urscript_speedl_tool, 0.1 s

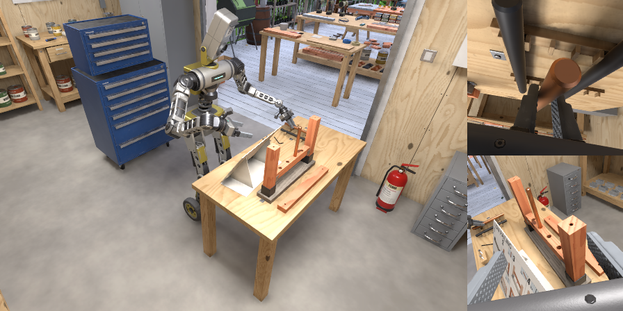R 69 715 1177, 85 40 35, 38 0 -92, 100. L 476 1097 1870, 55 66 -51, 69 -2 72, 18. Base. Camera 1860, 1 59 80, 100 -2 0

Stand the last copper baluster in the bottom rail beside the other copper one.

speedl(in_tool([0.000, 0.000, 0.000, 0.00, 0.00, 0.00]), a=5) # right
rq_move(23) # right
speedl(in_tool([-0.153, -0.127, -0.046, 0.12, -0.22, 0.80]), a=5) # left
rq_move(254) # left
set_base([0.000, 0.000, 0.00])
